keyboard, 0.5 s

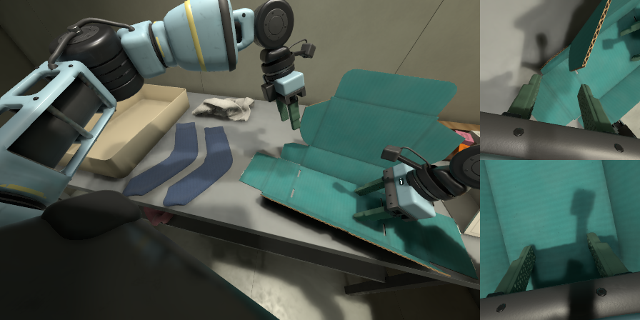R 310 374 199, -35 92 18, 47 0 88, 69. L 134 240 372, 37 92 -9, 25 -19 -95, 50. Base. Head 30 47. Camera 1191, 0 73 68, 100 0 0

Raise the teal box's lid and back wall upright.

L> d43 f8 s2 i2 e2 j2
